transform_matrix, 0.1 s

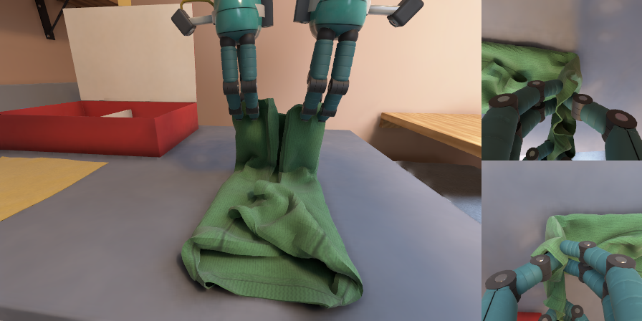R 498 -47 921, 9 7 -99, -100 0 -9, 0, tips 0 -7 143, 12 6 144, -12 6 144. L 507 49 919, 9 -8 -99, 100 0 9, 0, tips 0 7 144, 12 -7 144, -12 -6 145. Base. Head 8 22. Camera 190 13 966, 92 13 -37, 14 -99 0
right matrix: 0.002 -0.996 0.090 0.498 -0.997 0.004 0.071 -0.047 -0.072 -0.090 -0.993 0.921; gripper: 0.000; thumb: 0.000 -0.007 0.143; index: 0.012 0.006 0.144; middle: -0.012 0.006 0.144
left matrix: 0.004 0.996 0.094 0.507 0.997 0.004 -0.080 0.049 -0.080 0.094 -0.992 0.919; gripper: 0.000; thumb: 0.000 0.007 0.144; index: 0.012 -0.007 0.144; middle: -0.012 -0.006 0.145
base: 0.000 0.000 0.000
head: 0.138 0.384

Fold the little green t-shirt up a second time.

right matrix: -0.005 -0.995 0.103 0.491 -0.997 0.013 0.072 -0.047 -0.073 -0.103 -0.992 0.920; thumb: 0.000 0.009 0.134; index: 0.012 -0.005 0.139; middle: -0.012 -0.006 0.138
left matrix: 0.001 0.994 0.107 0.500 0.997 0.008 -0.077 0.048 -0.078 0.107 -0.991 0.918; thumb: 0.000 -0.010 0.134; index: 0.012 0.006 0.138; middle: -0.012 0.007 0.139
